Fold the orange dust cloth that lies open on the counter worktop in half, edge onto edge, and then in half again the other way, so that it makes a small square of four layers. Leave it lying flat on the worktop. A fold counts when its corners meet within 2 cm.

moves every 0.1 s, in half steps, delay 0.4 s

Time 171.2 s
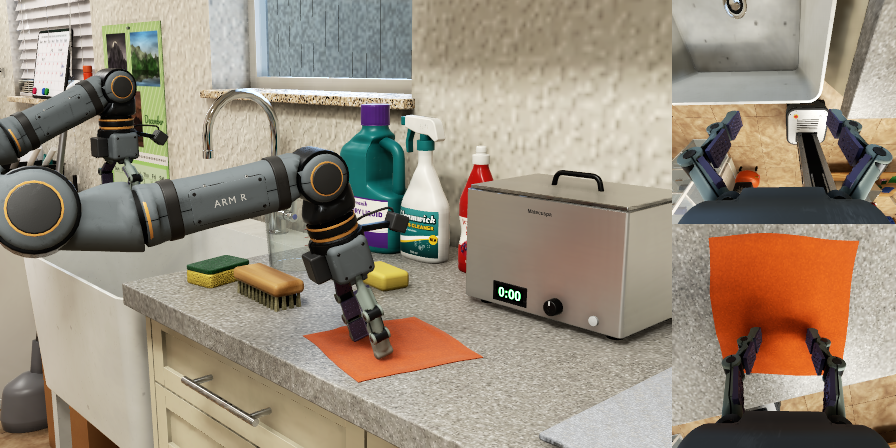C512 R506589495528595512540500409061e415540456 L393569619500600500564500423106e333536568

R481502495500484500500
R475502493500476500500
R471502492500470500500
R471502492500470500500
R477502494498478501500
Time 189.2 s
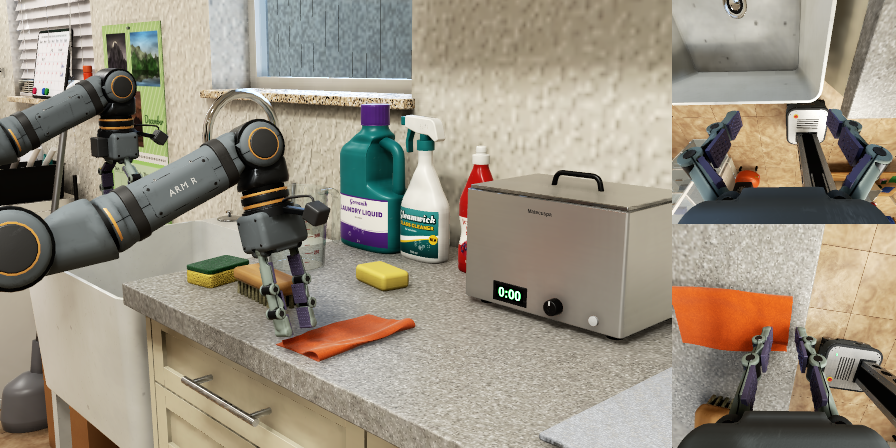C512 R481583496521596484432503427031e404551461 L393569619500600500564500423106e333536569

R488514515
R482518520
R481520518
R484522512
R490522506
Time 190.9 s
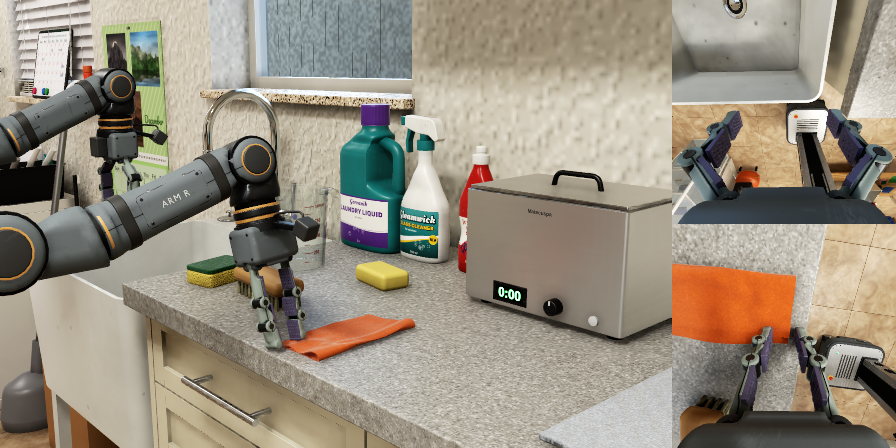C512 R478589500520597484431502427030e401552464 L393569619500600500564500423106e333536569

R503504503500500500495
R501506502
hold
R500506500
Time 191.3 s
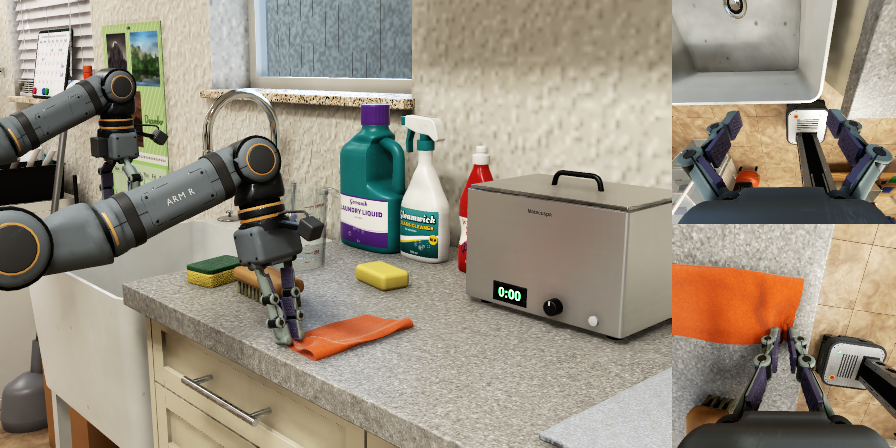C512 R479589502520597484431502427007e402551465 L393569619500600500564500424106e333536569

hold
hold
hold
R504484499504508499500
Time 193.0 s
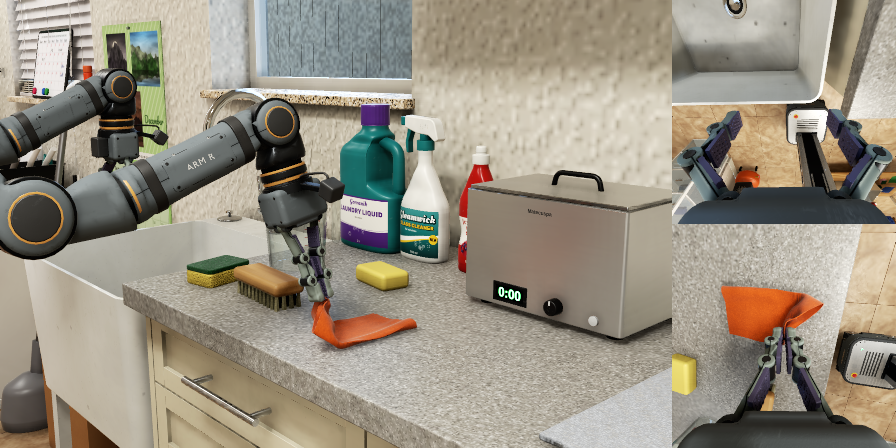C512 R490576508527596493428516433003e408543468 L393569619500600500564500423106e333536568

R544488551509508488500
R548498552512506487500
R541506546511504489500
R527510530509502490500
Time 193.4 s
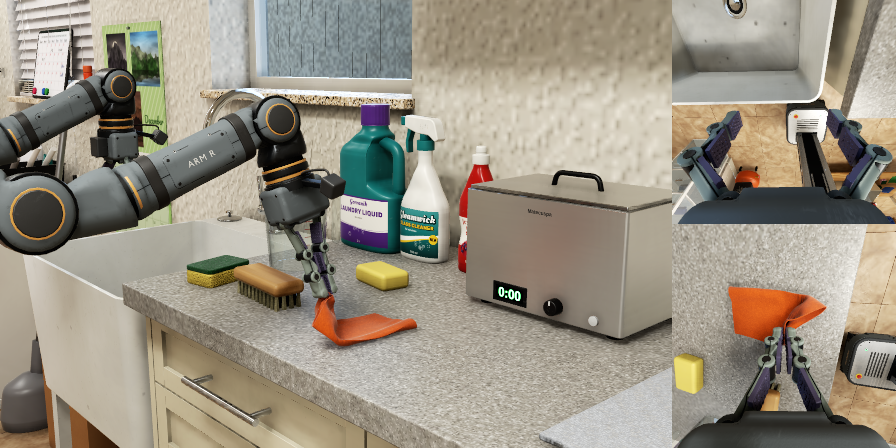C512 R492575511529595494427518434003e408542470 L393569619500600500564500423106e333536568

R513504514504500493500
hold
hold
hold
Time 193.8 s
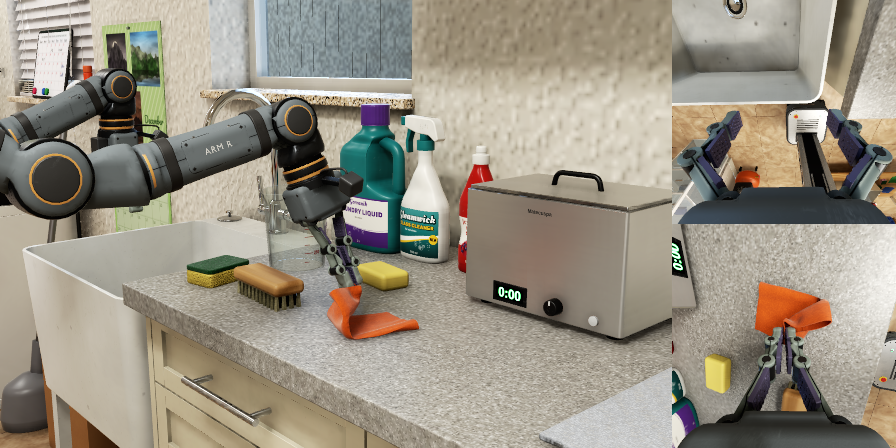C512 R500576520536593499426527439003e411533476 L393569619500600500564500423106e333536568

hold
hold
R507502506510510494500
R519508513520518487500
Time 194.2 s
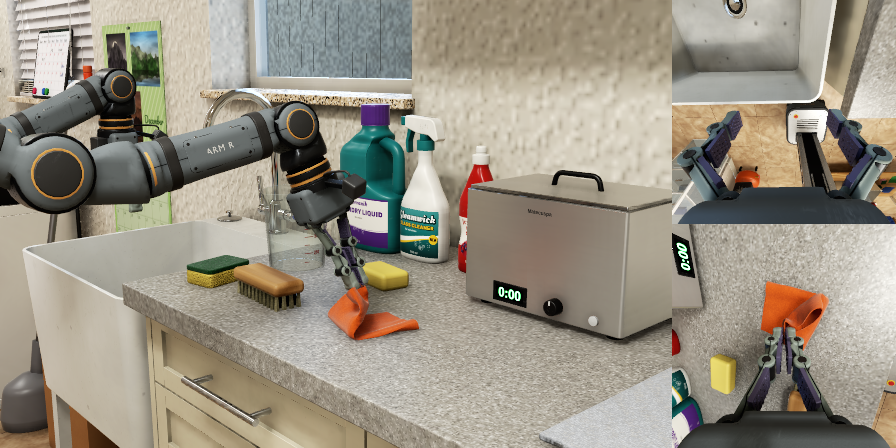C512 R502576522538593500427530439003e412532477 L393569619500600500564500423106e333536568

R526520518526516480500
R524528517527508478500
R513522512519502484500
hold
R500498500503500497500
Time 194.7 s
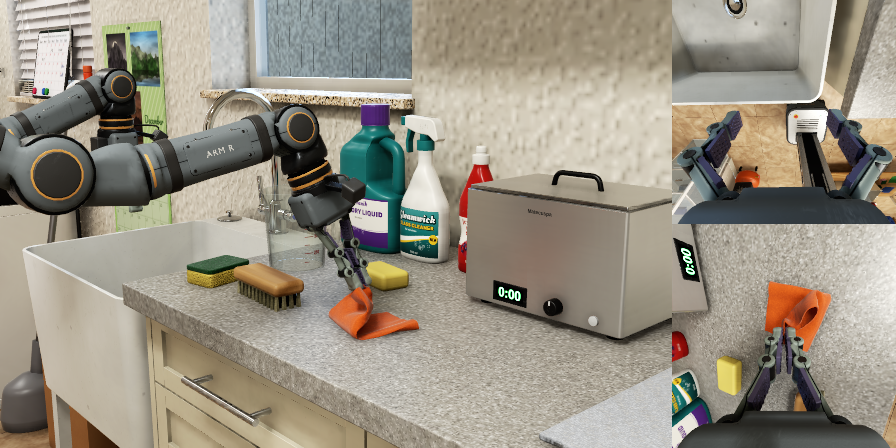C512 R504577523541591503425536445003e411532477 L393569619500600500564500424106e333536568

hold
hold
hold
hold
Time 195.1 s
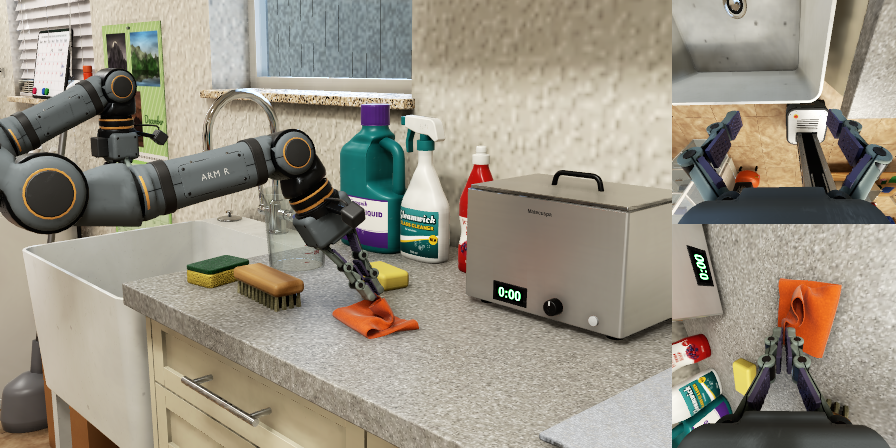C512 R507581526550586512427549453003e410537474 L393569619500600500564500423106e333536568

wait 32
R499510504505502495500
R502524509510504492500
R504530509510502492500
R503522505505502495515
R500510500502500499500
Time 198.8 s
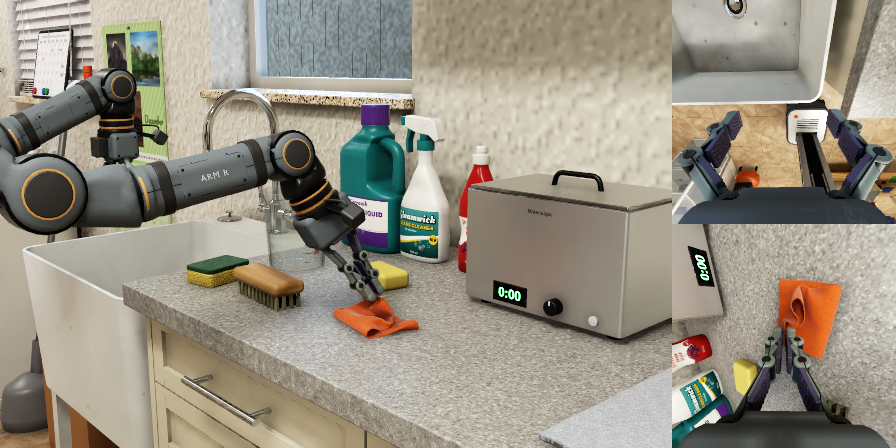C512 R507581526550586512427550453003e410537474 L393569619500600500564500423106e333536568

R498498499500500500523
R499482498
R497472497
R497460497
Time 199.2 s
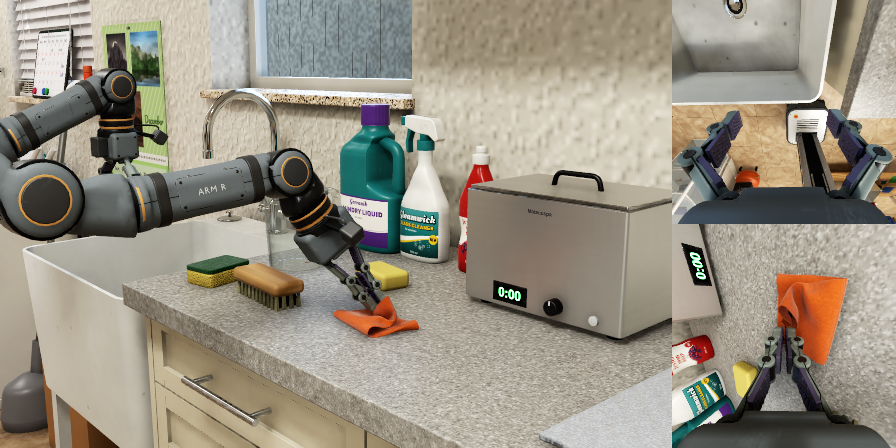C512 R509587527554583516428555457003e409539474 L393569619500600500564500423106e333536568

R495452496
R494462498
hold
hold
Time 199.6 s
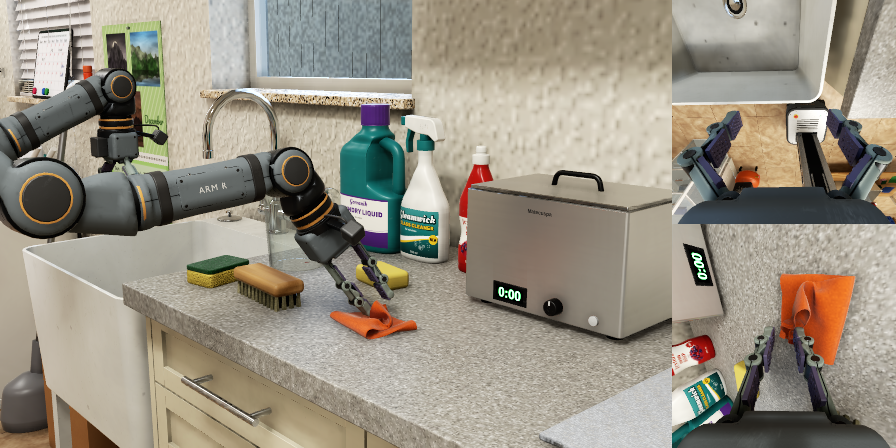C512 R509585527554583516428555457026e409538474 L393569619500600500564500423106e333536568

hold
hold
hold
hold
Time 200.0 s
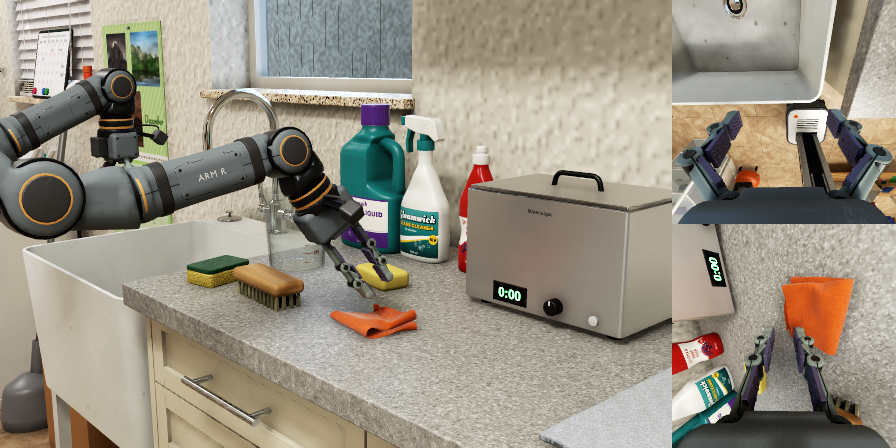C512 R508579527554583516428555457026e409538474 L393569619500600500564500423106e333536568

R506496485504500499474
R516498471507502498500
R526500457511502497500
R532504451514502495500
R533514449514502495500
R529522456513504497500
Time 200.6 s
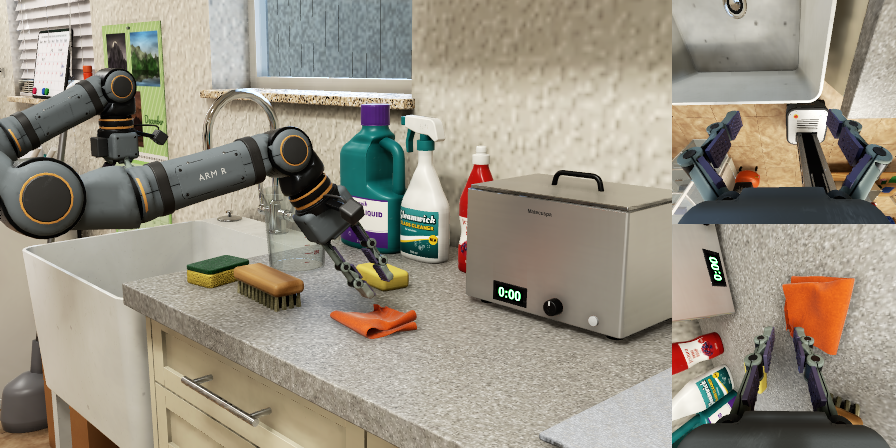C512 R509579527554583516428555457026e409538473 L393569619500600500564500423106e333536568

R519532470
R511534484
R502532494
R497524497
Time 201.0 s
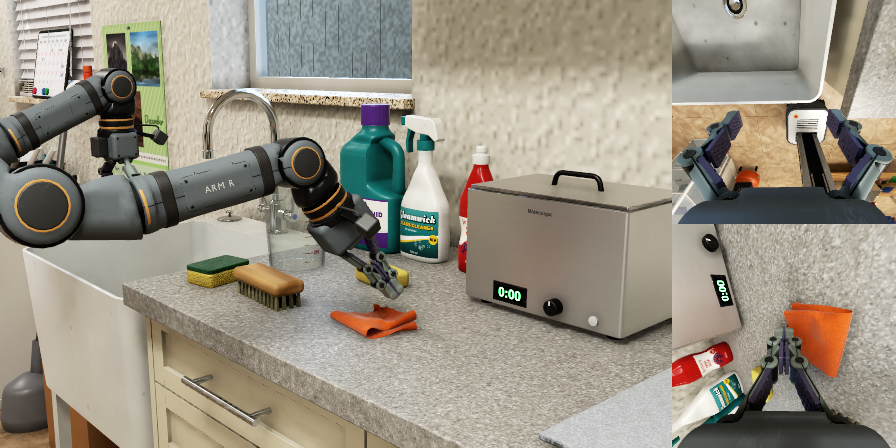C512 R515580519556580522429560463000e412540466 L393569619500600500564500423106e333536568

R494512498
hold
hold
hold
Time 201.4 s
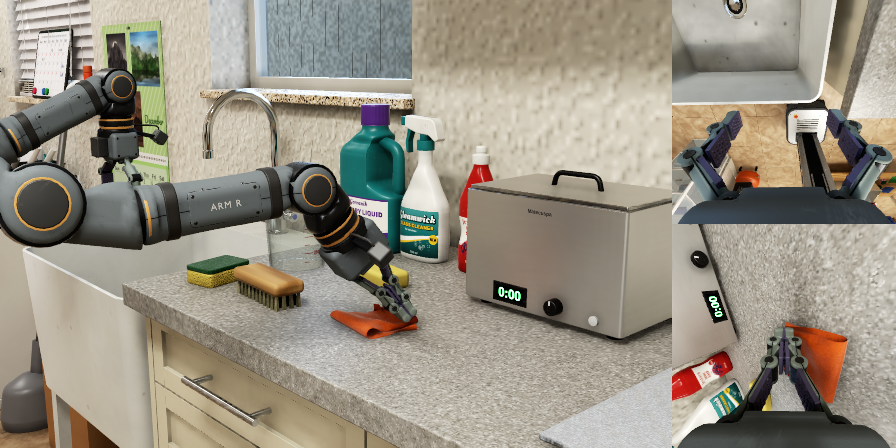C512 R519587515556579524429561466000e413539464 L393569619500600500564500424106e333536568

hold
hold
R496482499
R493464502500498500500
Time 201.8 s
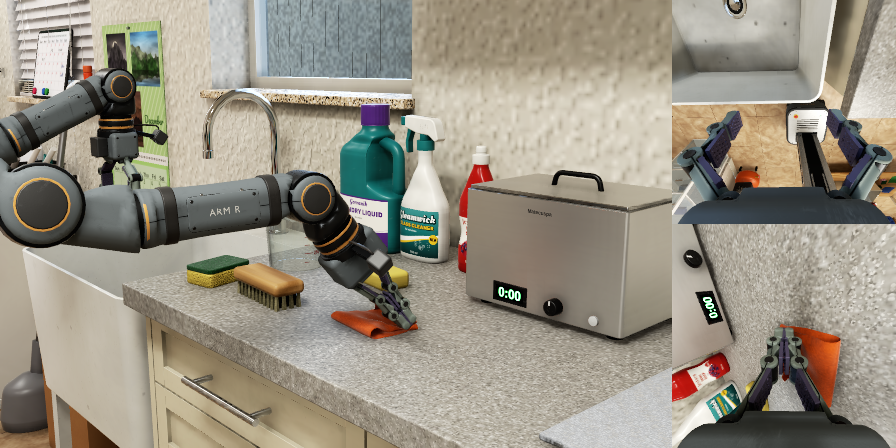C512 R518589514557579524429561466000e413539464 L393569619500600500564500423106e333536568

R479456515501492498500
R460464533501486498500
R447480552500486500500
R443496559
R454514556500498500500
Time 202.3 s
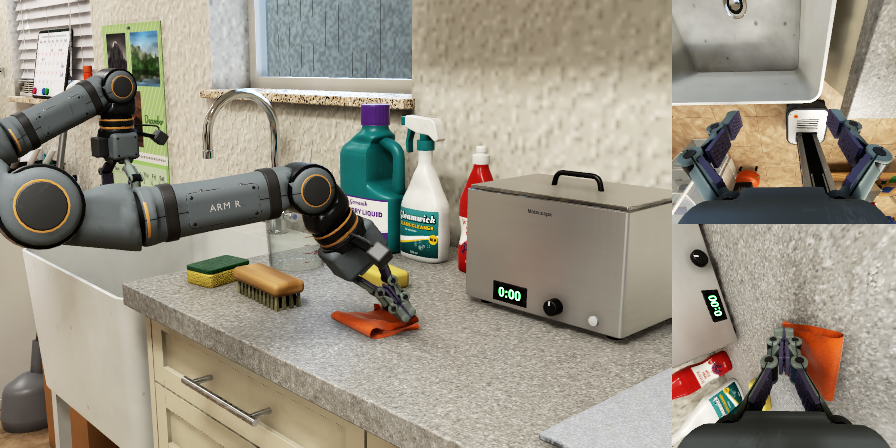C512 R518585515556579524429561465000e413540464 L393569619500600500564500423106e333536568

R470524544
R490524530
R504518518
R512510509
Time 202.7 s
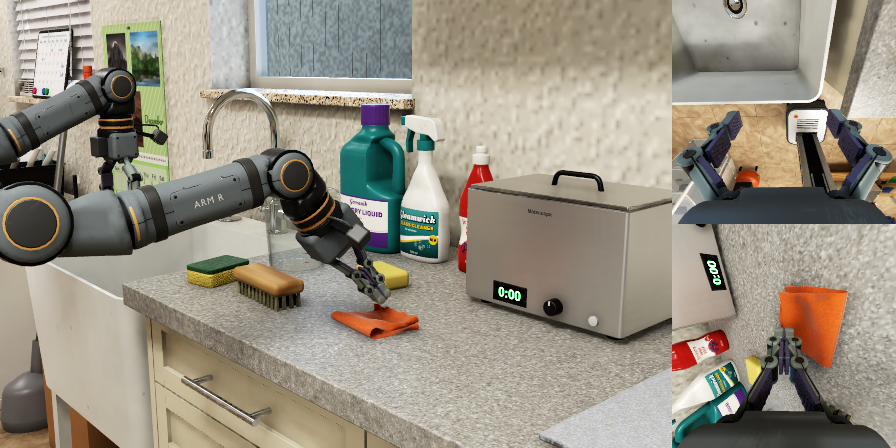C512 R509582524555579528432562460000e408544465 L393569619500600500564500424106e333536568

R514504508
R511502507
R507504506
R501506502
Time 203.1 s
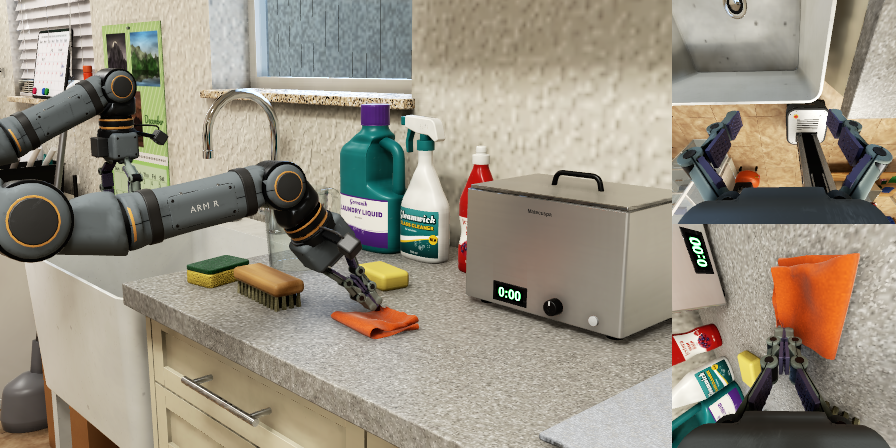C512 R508587530555579528432562460000e407544470 L393569619500600500564500423106e333536568

R498504499
hold
hold
hold
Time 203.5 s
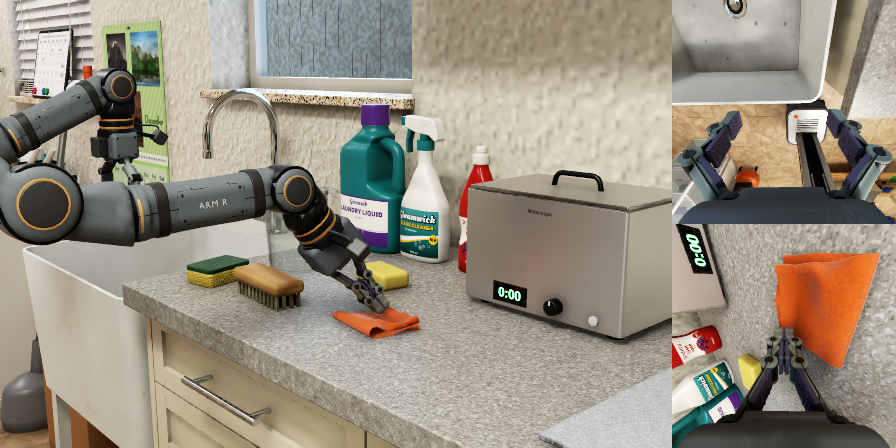C512 R510589532555579528432562460000e409540472 L393569619500600500564500423106e333536568

hold
hold
hold
hold
hold
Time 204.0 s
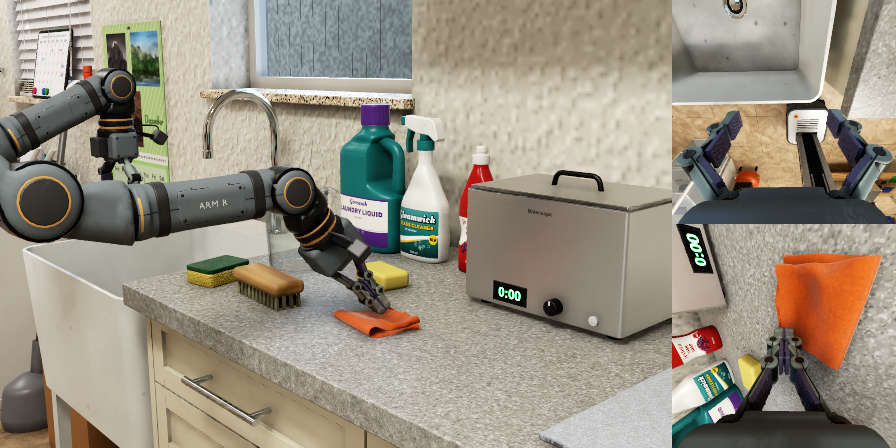C512 R510589532555578528432562460000e409539473 L393569619500600500564500423106e333536568

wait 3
R495482496500500500510
R491462495498500501539
R482432489492500506500
R470414480484502512540
R456410470477502517540
R448418463476502518540
R450438464479502517532
R458458470484500514500
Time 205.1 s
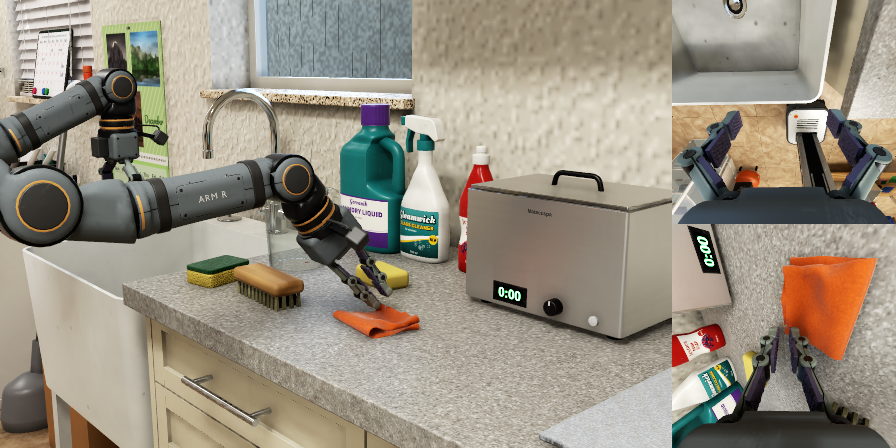C512 R509583531554580527431560459020e409540472 L393569619500600500564500423106e333536568

R474478481
hold
R495498496
hold
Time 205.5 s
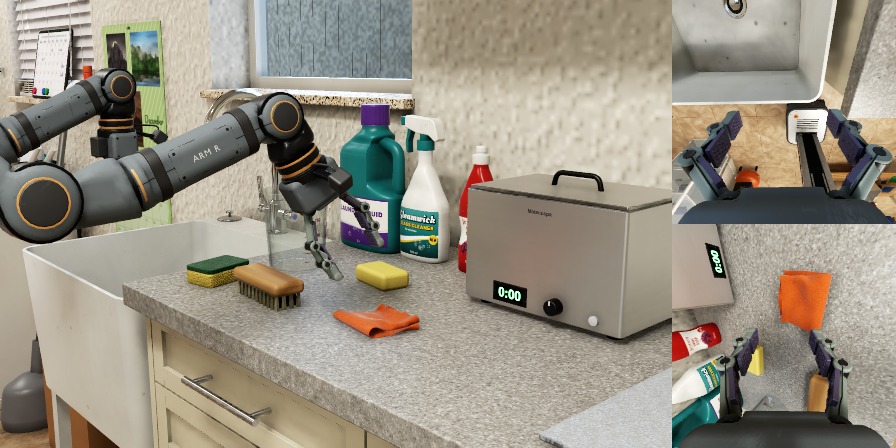C512 R501568525546588515425547453076e409540472 L393569619500600500564500423106e333536568

hold
hold
hold
hold
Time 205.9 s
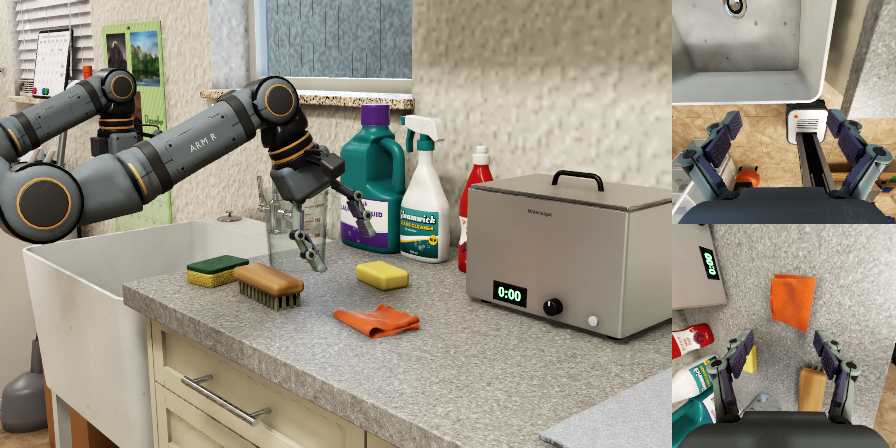C512 R498566523542590511424542450080e409540472 L393569619500600500564500423106e333536568

hold
hold
hold
hold
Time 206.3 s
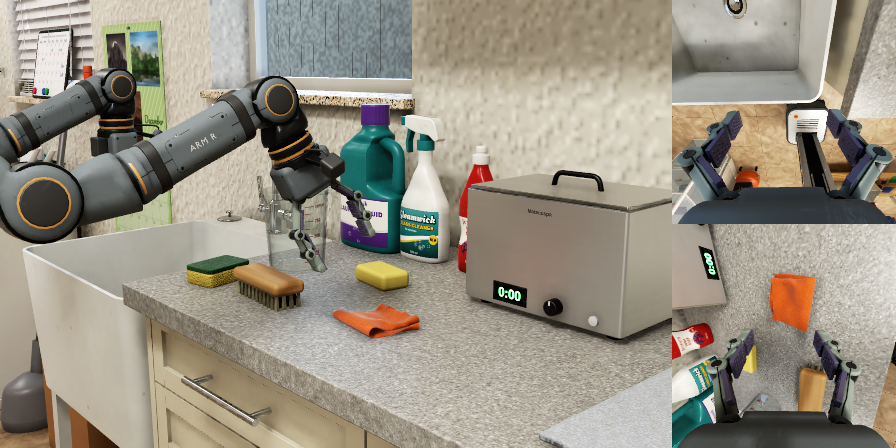C512 R498566523542590511424542450080e409539472 L393569619500600500564500423106e333536568

hold
hold
hold
hold
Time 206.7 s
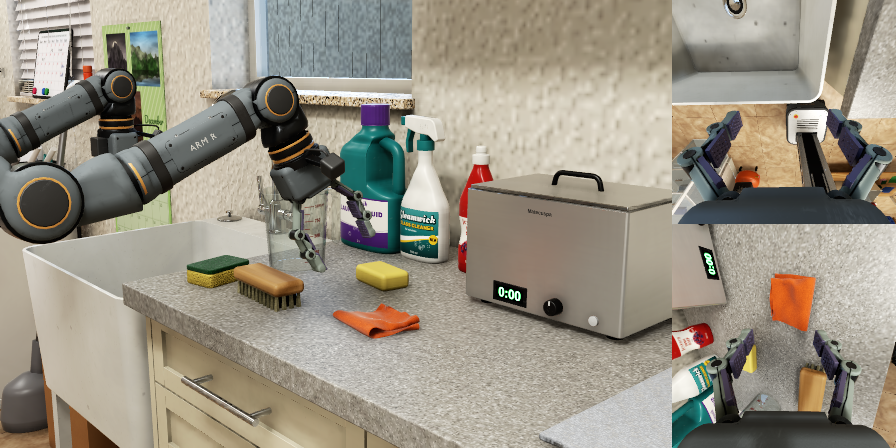C512 R498566523542590511424542450080e409539472 L393569619500600500564500423106e333536568

done
